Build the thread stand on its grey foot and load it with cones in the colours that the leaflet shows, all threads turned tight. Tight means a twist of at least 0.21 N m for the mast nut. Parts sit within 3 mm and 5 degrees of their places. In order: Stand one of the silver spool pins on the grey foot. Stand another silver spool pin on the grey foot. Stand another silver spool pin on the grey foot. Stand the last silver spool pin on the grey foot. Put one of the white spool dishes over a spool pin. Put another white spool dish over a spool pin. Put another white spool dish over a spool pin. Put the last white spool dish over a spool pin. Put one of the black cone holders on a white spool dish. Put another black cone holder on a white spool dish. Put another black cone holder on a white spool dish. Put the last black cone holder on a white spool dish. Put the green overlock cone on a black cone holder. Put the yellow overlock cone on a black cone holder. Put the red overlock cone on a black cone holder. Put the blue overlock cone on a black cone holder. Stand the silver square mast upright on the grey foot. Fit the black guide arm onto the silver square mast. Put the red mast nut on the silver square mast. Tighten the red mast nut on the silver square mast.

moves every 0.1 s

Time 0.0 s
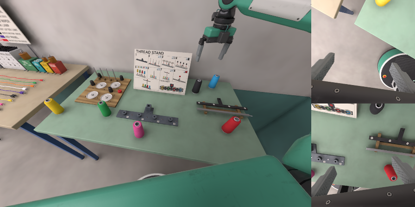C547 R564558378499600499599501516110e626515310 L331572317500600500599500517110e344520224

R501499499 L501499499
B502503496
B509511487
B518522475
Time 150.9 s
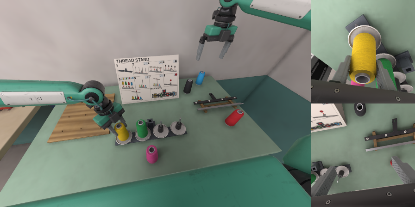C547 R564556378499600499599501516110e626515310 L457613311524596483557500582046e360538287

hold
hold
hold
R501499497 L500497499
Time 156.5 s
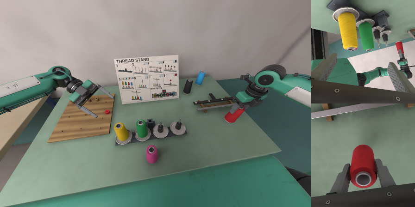C547 R604608337500600500598500520047e659561262 L441591329579551465554470578100e347556270

R453471491500497500500
R449474491500496500500
R448476491500496500500
R447477490500496501500
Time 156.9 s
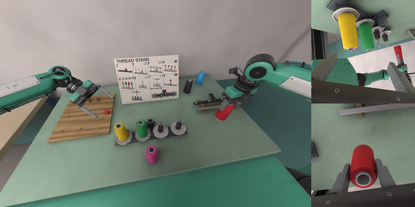C547 R583597334501600500597499525047e656552274 L441592329579551465554470578100e347556270

R446478490500496501500
R447479490500497501500
R446480490500497500500e474463544
R447481491500496500500e470461542
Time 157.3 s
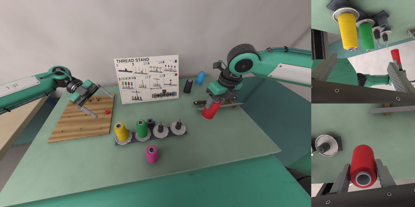C547 R561589330501600501596499530047e648538291 L441591329579551465554470578100e347556270

R446481491500496501500e464463542
R445482490499496501500e461465541
R446484490499497501500e457466538
R445485490500497501500e453467536
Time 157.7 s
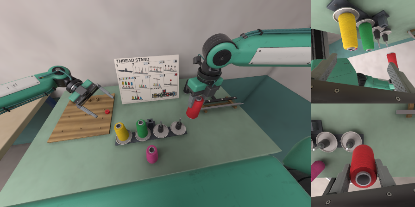C547 R542583327501600500594499534047e632522308 L441591329579551465554470578100e347556270

R445486491500496501500e450470533
R445489491500496501500e447474531
R445493491500496501500e445478529
R448499491500497501500e447484526
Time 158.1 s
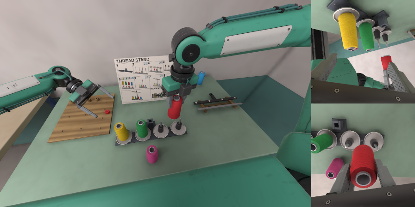C547 R516578322501600500592499540047e610511321 L441591329579551465554470578100e347556269

R456507492500497501500e454492522
R471515495
R486517498500499501500
R497512499
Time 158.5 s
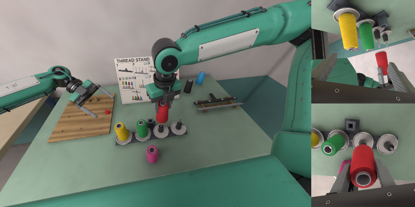C547 R506584321501600500591500542047e596509327 L441591329579551465554470578100e347556269

hold
hold
hold
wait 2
R501500500
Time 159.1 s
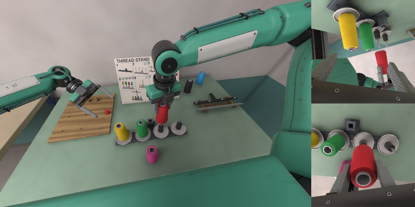C547 R506585321500600500591500542047e596510328 L441591329579551465554470578100e347556269

R502500500
hold
hold
hold
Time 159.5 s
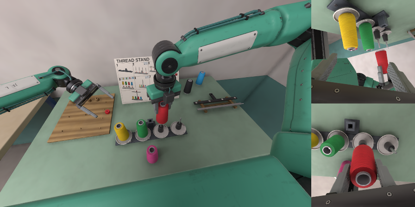C547 R506585321500600500591500542047e596510328 L441591329579551465554470578100e347556269

R499507500
R498516501500500499500
R499527501
R500533500e493513510
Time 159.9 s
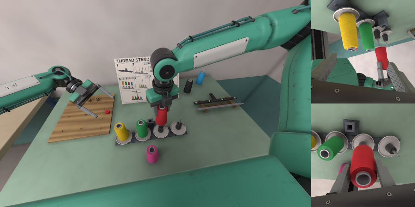C547 R505590321501600500591499542047e594513331 L441591329579551465554470578100e347556269

R501539498e493518512
R501539498e492519512
R501532499e495516510
R501523499e495512507
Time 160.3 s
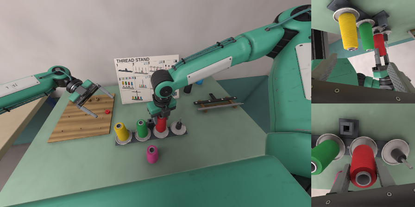C547 R505607321501600500591499542047e590520335 L441591329579551465554470578100e347556269

R501512499e498507504
Re499502501
hold
hold
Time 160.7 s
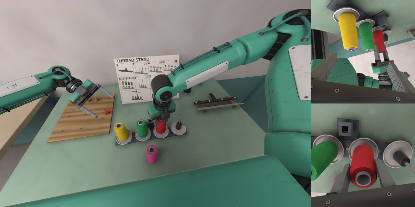C547 R505610321501600500591499542047e590521336 L441591329579551465554470578100e347556269

R502500499
R502502499500500501500
R502506499
R501507499
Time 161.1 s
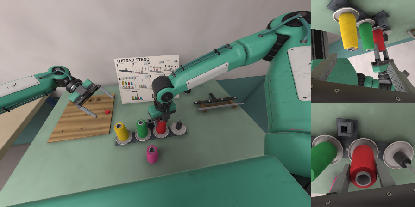C547 R506612321501600500591500542047e590522336 L441591329579551465554470578100e347556269

R501505498
hold
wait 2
R501499499
hold
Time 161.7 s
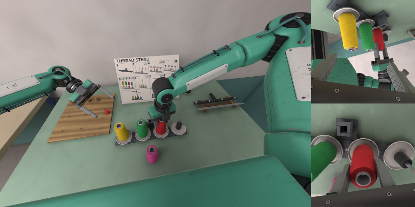C547 R506613321501600500591500542047e590523336 L441591329579551465554470578100e347556269

hold
hold
R501499499500500500519
hold
hold
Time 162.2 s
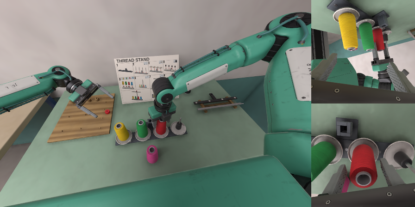C547 R506613321501600500591500542066e590523336 L441591329579551465554470578100e347556269

hold
R500495500
R500484499
R502470501
R505457505501500500500
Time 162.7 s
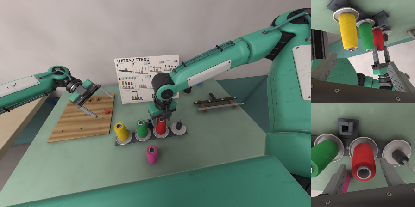C547 R506609321501600500591500542066e592520334 L441591329579551465554470578100e347556269

R510451512502500501500e522480482
R518456523503500501500e530486480
R527465534503500501500e535498481
R532476541503500501500e536506483
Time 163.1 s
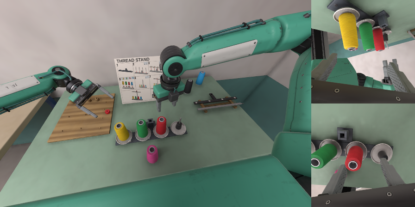C547 R513589331499600503591499542066e604514327 L441591329579551465554470578100e347556270

R533484544503500501500e533509485
R534489545503500501500e529511486
R534493545503500501500e525512488
R535496546503500501500e522513490
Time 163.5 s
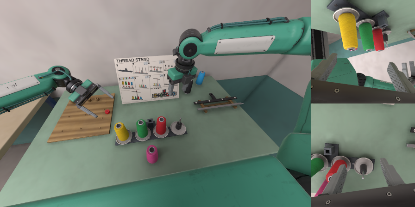C547 R526583350497600507591500542066e617519320 L441591329579551465554470578100e347556269

R535499545503500501500e518513492
R535501545504500501500
R534502545504500501500
R534503545503500501500
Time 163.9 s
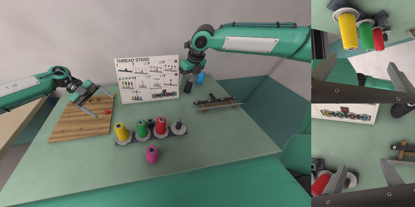C547 R541584369495599511591500542066e624524317 L441591329579551465554470578100e347556269

R534505546503500501500
R534506545504500501500e503509501
R534507545504500501500e501508502
R534508545504500501500e498508505
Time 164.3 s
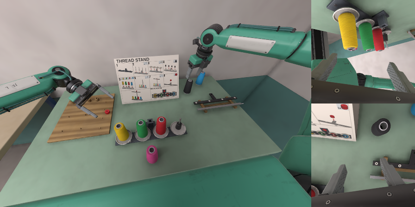C547 R555587389493599515590500543066e627529316 L441591329579551465554470578100e347556269

R533509545504500501500
R532510545504500501500
R533511545504501501500
R532512545504501501500
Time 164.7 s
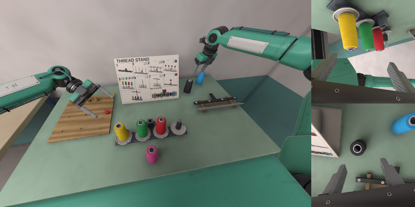C547 R569591408491598519591500542066e625534319 L441591329579551465554470578100e347556269

R532513544504500501500e486512516
R531515544503500501500e482512517
R531517544504500501500e479514520
R529520542504500501500
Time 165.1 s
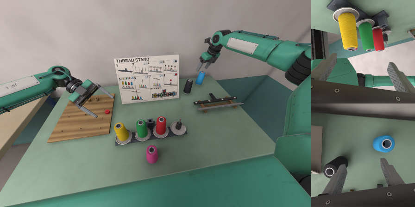C547 R583598426489597523591500542066e619539325 L441591328579551465554470578100e347556269

R526521537503500501500
R519521528503500501500
R511517517
R504508506
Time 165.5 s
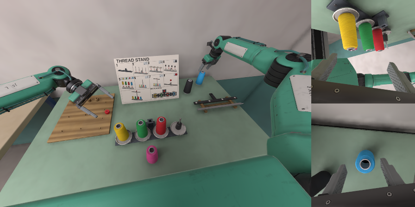C547 R592606438487596526591501542066e612546332 L441591328579551465554470578100e347556269

hold
R498498499501500500500
hold
R499503499
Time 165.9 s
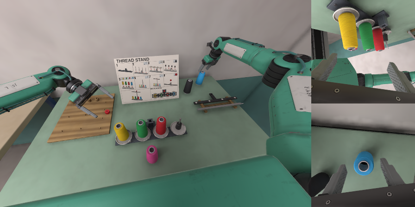C547 R592607439487596527591500542066e611547332 L441591328579551465554470578100e347556269

R499511499
R499519499
R499524499
R500523499
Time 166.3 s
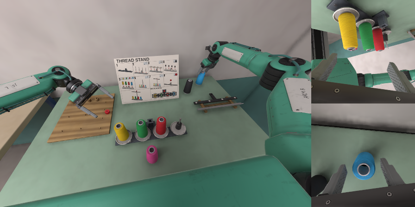C547 R592614439488596527591500542066e611550332 L441591328579551465554470578100e347556269

R500518499e494507503
R500511499
hold
hold
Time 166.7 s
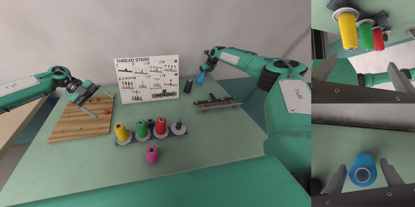C547 R592620439488596527591500542066e610552333 L441591328579551465554470578100e347556269

R500499499501500500460
R500499499501500500460
R500499498500500500460
R500499498500500500490
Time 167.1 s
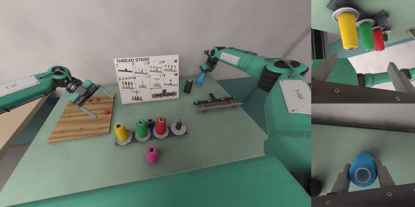C547 R592620439488595527591500542046e611552333 L441591328579551465554470578100e347556269

R499498499500500500490
R499498499500500500490
hold
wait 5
R499498498
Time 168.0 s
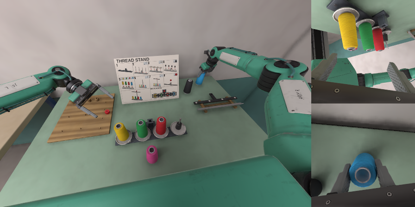C547 R592620439488595527591500542046e611552333 L441591328579551465554470578100e347556269

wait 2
R500498498
hold
R500497498
R499488497500498500500
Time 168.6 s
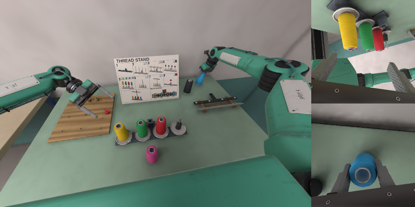C547 R592620439488595527591500542046e611552332 L441591328579551465554470578100e347556269

R497476495500494500500
R491465485500488500500
R485460474500484500500
R482461465499481500500
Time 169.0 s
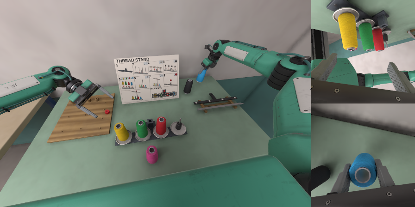C547 R588608433484595525583500556046e617547328 L441591328579551465554470578100e347556269

R478466460499480500500e521484481
R476471457499480500500e520486481
R475474455499480500500e519489481
R475476454499480500500e516492484
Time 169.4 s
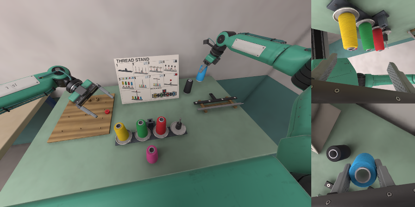C547 R579595417478596519564500577046e626541320 L441591328579551465554470578100e347556269

R474478453499479500500e514494485
R473480452499479500500e513496485
R473482451499479500500e511496487
R473483451499480501500
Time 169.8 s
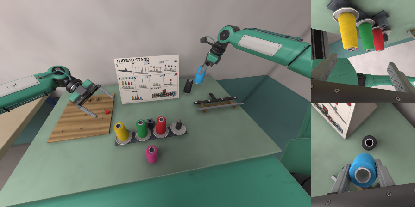C547 R569588400474596513542500591046e633538313 L441591328579551465554470578100e347556269

R473484451499480501500
R473485450499479500500
R473486451499479500500
R473488451499480500500e502495496
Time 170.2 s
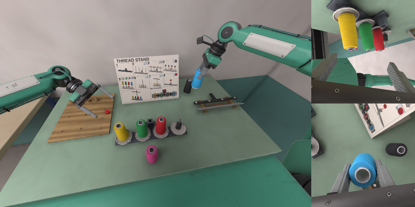C547 R557581378471596503511500599046e636538309 L441591329579551465554470578100e347556269

R473489450499480500500e500494498
R473490449499480500500e499494499
R473491450499480500500
R473493450499479500500
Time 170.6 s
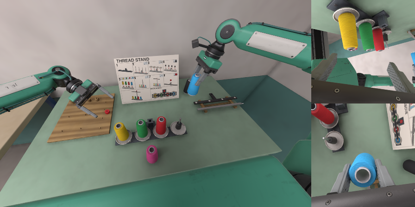C547 R546577358471596494482500598046e637535307 L441591329579551465554470578100e347556269

R474495449499479500500
R474498449499479500500e492494508
R473500449499480500500e490492510
R475506453499481500500e488495512
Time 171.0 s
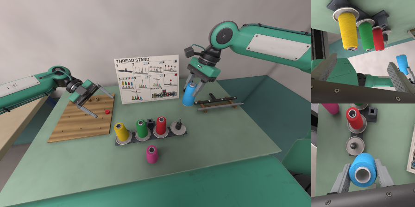C547 R535576337475596486454501589046e634533310 L441591329579551465554470578100e347556269

R479514459499482500500e488499513
R485519471499486500500
R493520485499492500500
R498514494499496501500
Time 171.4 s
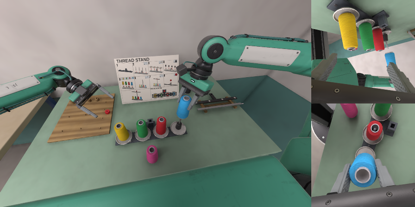C547 R529583325479596480437502578046e631534314 L441591329579551465554470578100e347556269

hold
R500500498
hold
hold
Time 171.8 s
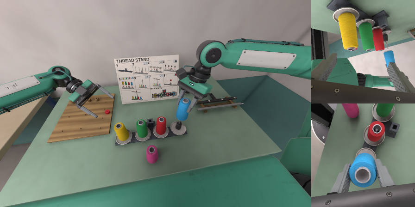C547 R528585324478595480436502577046e631535314 L441591329579551465554470578100e347556269

R501499500
R501502500
R501510499
R501520499
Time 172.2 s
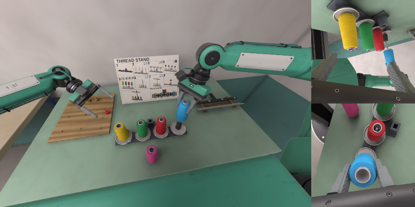C547 R529588324478595479436502577046e631536314 L441591329579551465554470578100e347556269

R501530499500500501500
R500536499e500513503
R500537498
R500534498
